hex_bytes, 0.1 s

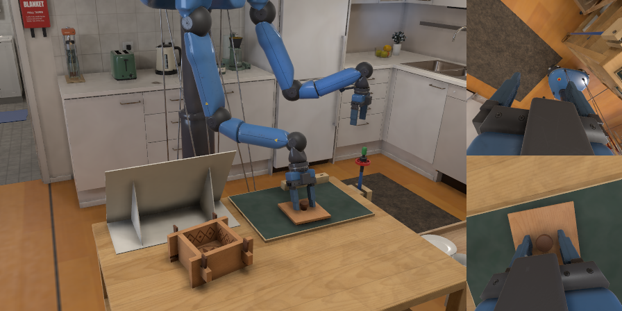R 254 759 1336, 14 92 -36, -93 0 -36, 54. L 571 622 1879, 0 100 0, -60 0 -80, 94. Base. Camera 809, 0 39 92, 100 -1 0

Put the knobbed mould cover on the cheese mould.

800800800800800800DAB800800800800800800000800800800
